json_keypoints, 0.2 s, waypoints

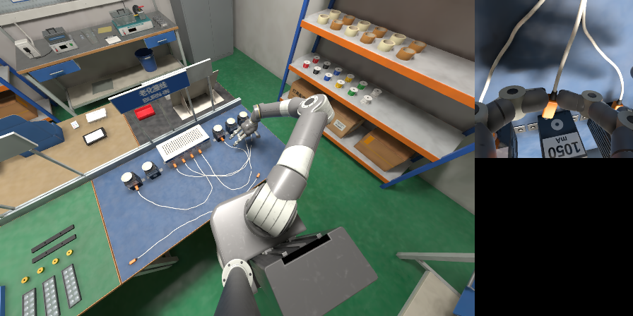R 646 -197 855, 17 26 -95, -18 96 23, 8, tips 0 -18 158, 30 95 176, 0 13 160, -30 94 176. Base. Camera 2 130 1784, 46 -20 -86, -39 -92 0
{"arm": {"points": [625.2, -227.9, 968.5, 648.6, -209.8, 851.3, 643.7, -183.3, 857.7], "thumb": [0.0, -18.0, 157.9], "index": [30.3, 95.1, 175.6], "middle": [0.0, 12.9, 160.0], "ring": [-30.3, 94.5, 176.4]}, "base": [0.0, 0.0, 0.000]}

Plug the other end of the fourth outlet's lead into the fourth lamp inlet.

{"arm": {"points": [653.6, -216.6, 954.7, 673.3, -189.6, 839.0, 666.8, -171.4, 843.9], "thumb": [0.0, -3.6, 149.5], "index": [30.3, 95.2, 175.5], "middle": [0.0, -10.1, 145.1], "ring": [-30.3, 94.1, 176.6]}, "base": [0.1, 0.0, 0.000]}
